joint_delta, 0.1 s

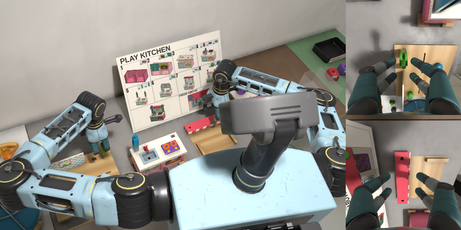R joints 71 28 -84 80 -106 84 36, 521 -118 75, 0 0 -100, -96 -27 0, 51, tips 19 -34 131, 19 34 131, -19 34 131, -19 -34 131. L joints 60 73 -74 113 77 -82 55, 419 322 97, 0 0 -100, -96 -27 0, 28, tips 18 22 131, 19 -22 131, -19 -22 131, -19 22 131. Torso joints 705. Base. Camera -221 255 1109, 58 -16 -80, -18 -98 7

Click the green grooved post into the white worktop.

R500500500499500500500501t500500500i500500500m500500500r500499500 L500500500498501500498492t500493500i500506500m500506500r500494500 B500500500
